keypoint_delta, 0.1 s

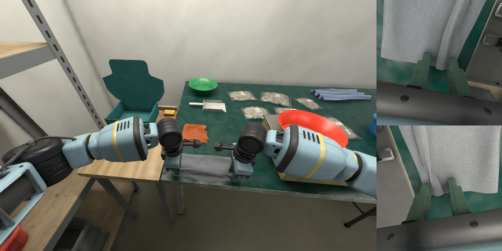R 174 501 272, -6 100 0, 8 0 100, 27. L -42 502 297, 8 100 1, -8 2 -100, 26. Base. Head 5 42. Camera 517, 0 67 74, 100 0 0

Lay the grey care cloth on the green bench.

R500501501500500495500500505 L500501501500500493501501503 B500500500
